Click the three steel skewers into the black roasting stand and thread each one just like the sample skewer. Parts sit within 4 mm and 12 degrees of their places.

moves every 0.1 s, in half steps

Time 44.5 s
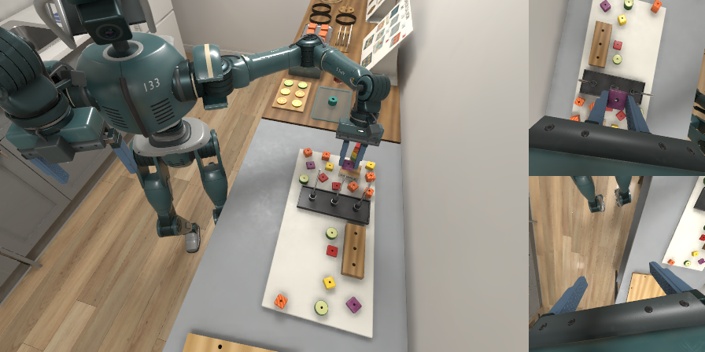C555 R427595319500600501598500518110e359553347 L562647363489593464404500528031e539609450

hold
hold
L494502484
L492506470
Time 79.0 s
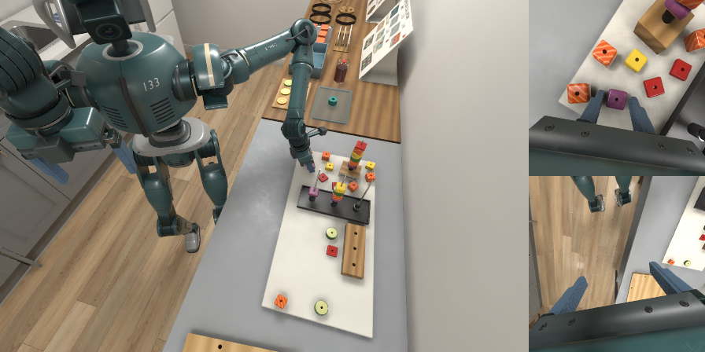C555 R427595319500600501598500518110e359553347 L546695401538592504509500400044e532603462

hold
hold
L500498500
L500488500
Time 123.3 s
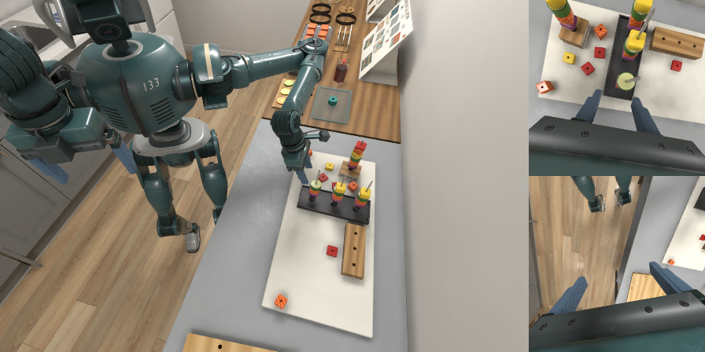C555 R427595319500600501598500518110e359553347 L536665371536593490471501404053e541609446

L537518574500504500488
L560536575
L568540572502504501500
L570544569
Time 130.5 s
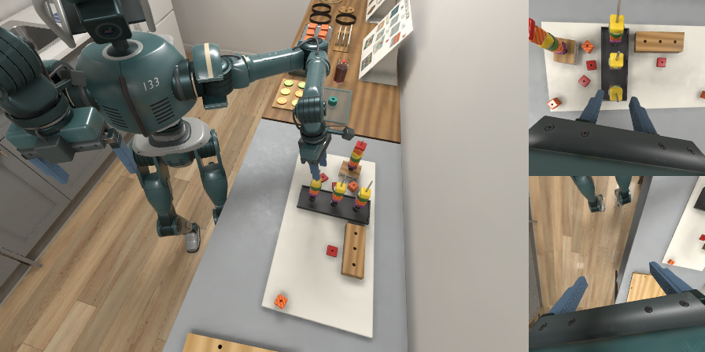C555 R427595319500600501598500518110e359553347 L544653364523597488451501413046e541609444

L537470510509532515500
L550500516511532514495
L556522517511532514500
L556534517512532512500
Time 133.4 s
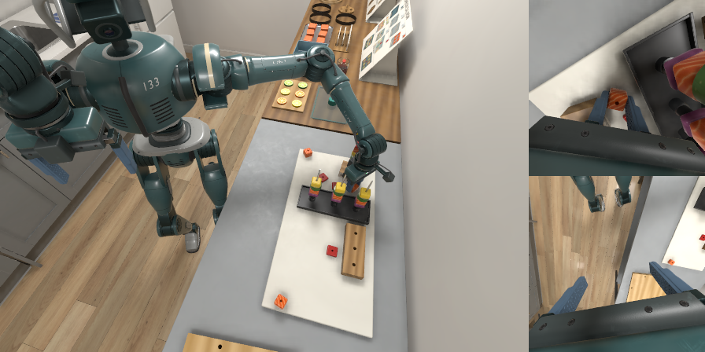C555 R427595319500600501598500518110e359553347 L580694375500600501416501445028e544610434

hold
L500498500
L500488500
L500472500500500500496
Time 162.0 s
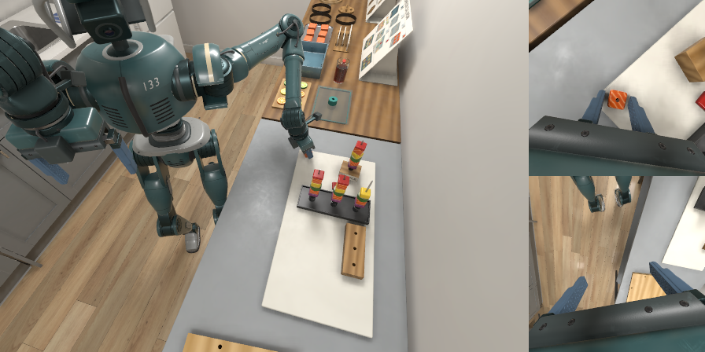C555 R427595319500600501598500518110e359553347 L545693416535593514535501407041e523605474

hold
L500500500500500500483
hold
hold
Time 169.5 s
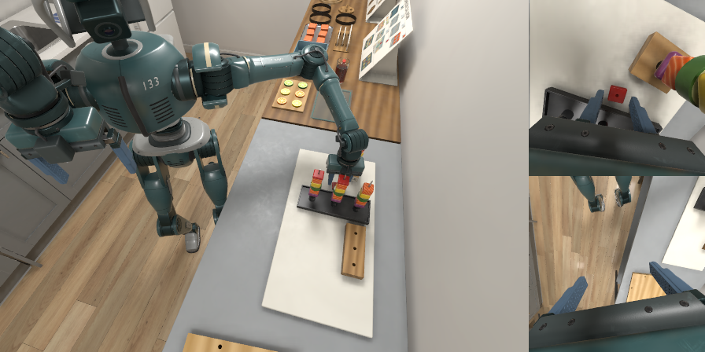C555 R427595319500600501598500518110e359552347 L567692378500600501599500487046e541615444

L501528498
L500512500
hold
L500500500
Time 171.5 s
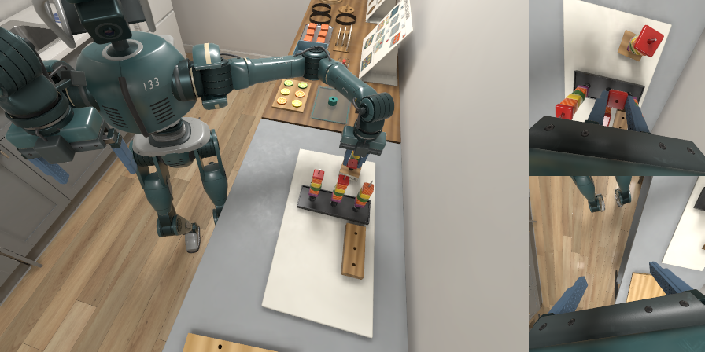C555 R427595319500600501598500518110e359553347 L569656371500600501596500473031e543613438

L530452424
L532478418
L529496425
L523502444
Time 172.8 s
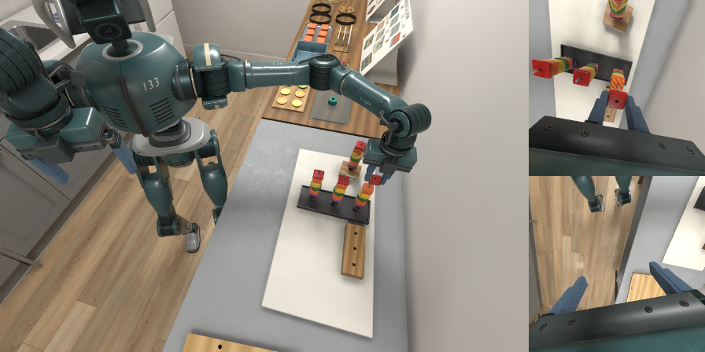C555 R427595319500600501598500518110e359553347 L579648352500600501596500473031e545607418

L502514510
L501518503
L500520500
L500526500
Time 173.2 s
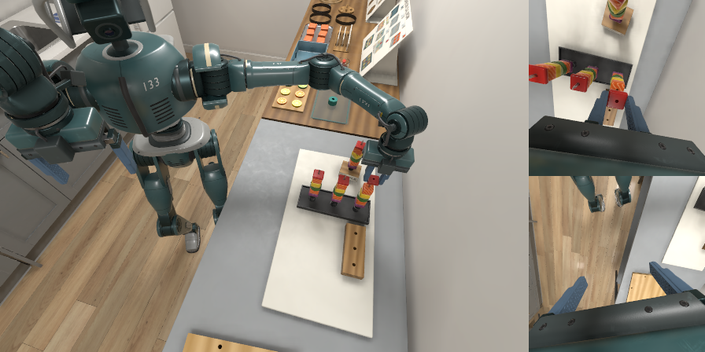C555 R427595319500600501598500518110e359553347 L579652353500600501596500472031e545608419

L500530500
L500532500
L500530500500500500518
L500520500
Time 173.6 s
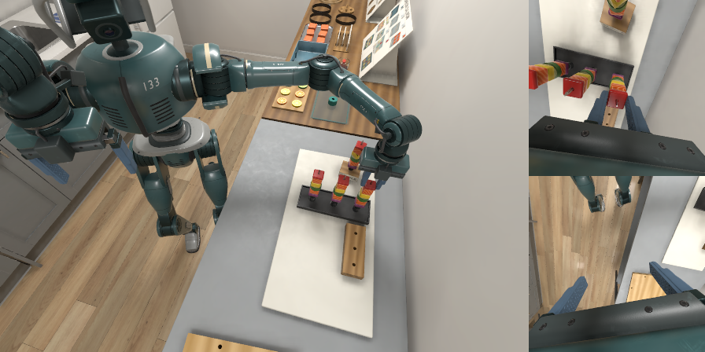C555 R427595319500600501598500518110e359553347 L579657353500600501596500472031e545609420

hold
hold
hold
hold
L499474502500506500500
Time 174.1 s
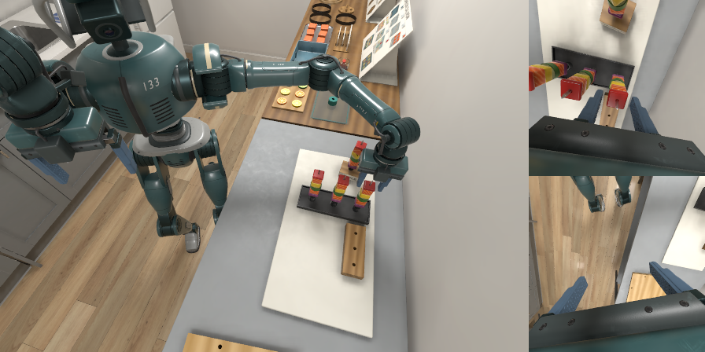C555 R427595319500600501598500518110e359553347 L579659353500600501596500472049e545609420

L494450504500512500500
L470438508500520500500
L442442516500526500500
L419452523502530501500
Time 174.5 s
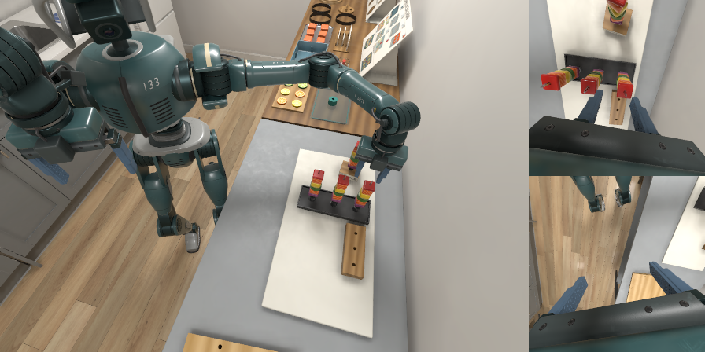C555 R427595319500600501598500518110e359553347 L575649354500600501593500462049e545608423

L408464524502532501521
L403474526502532501500
L402478528499534502500
L400480527499534502500
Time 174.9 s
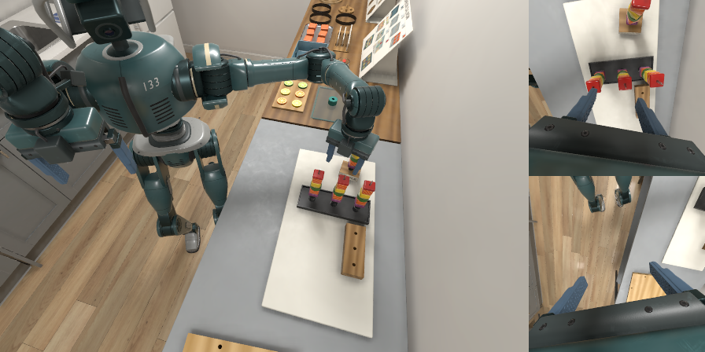C555 R427595319500600501598500518110e359553347 L556642359501600501582500443068e545610431

L400480527501534503500
L401482526502532501500
L403480526502532501500
L405478525501530503500
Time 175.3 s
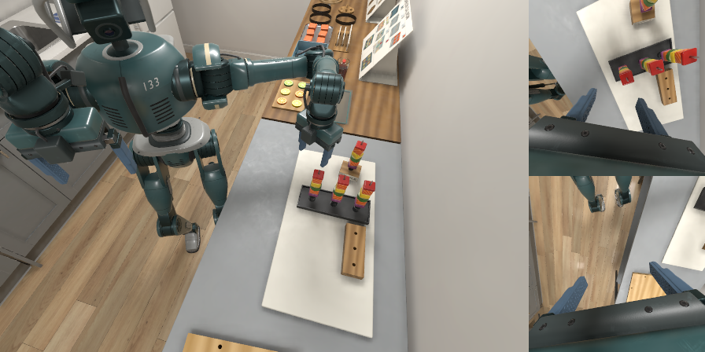C555 R427595319500600501598500518110e359553347 L533637365501600501564500423070e544610434

L412476524501526503500
L433480518501520503500
L453484512501512503500
L475490506501506503500
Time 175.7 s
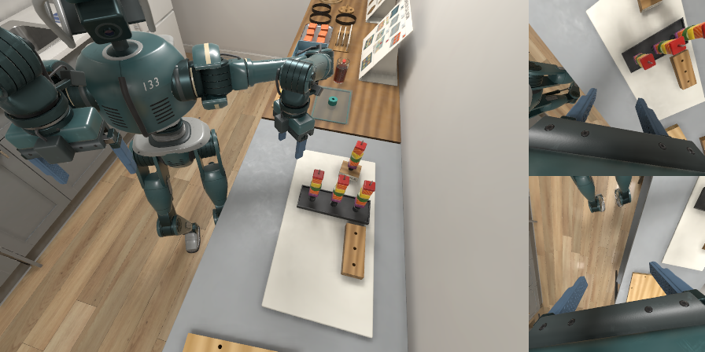C555 R427595319500600501598500518110e359553347 L519633369501600501552500415070e544609432

hold
hold
hold
hold
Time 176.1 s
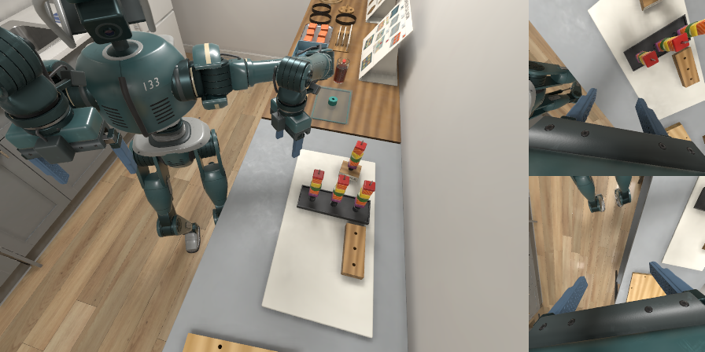C555 R427595319500600501598500518110e359553347 L518632369500600501551501414070e544609432

hold
hold
hold
hold
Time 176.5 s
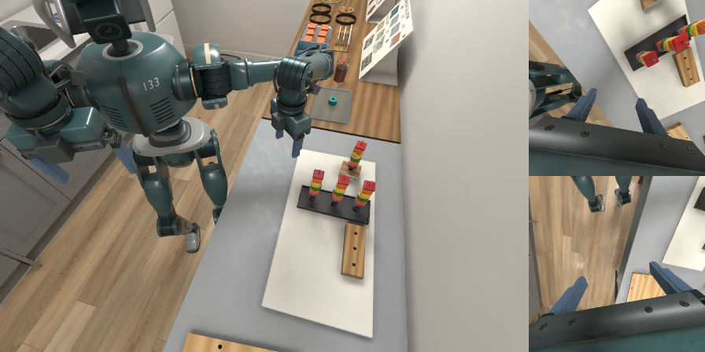C555 R427595319500600501598500518110e359553347 L518632369500600501551501414070e544609432

done
